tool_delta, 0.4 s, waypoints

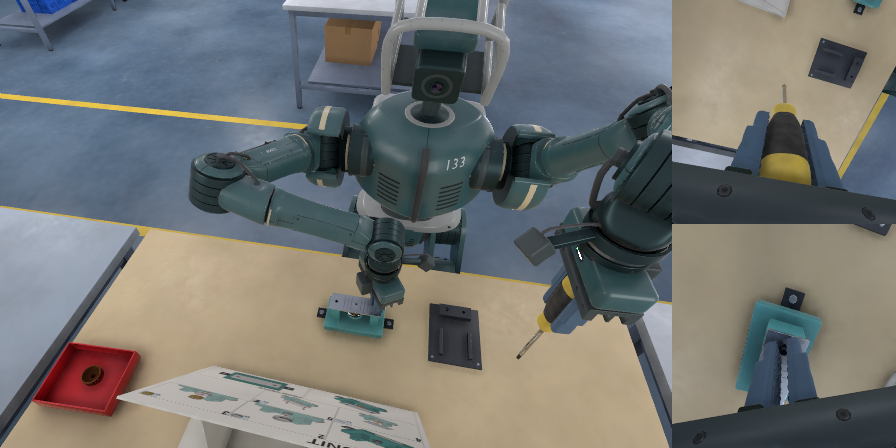R 82 711 422, 0 100 0, 34 0 -94, 8. L 265 410 234, 0 100 1, 13 -1 99, 29. Base. Camera 790, 0 74 67, 100 1 0

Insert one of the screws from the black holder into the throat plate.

R500500500500500500515 L500500500500500500471 B501500500
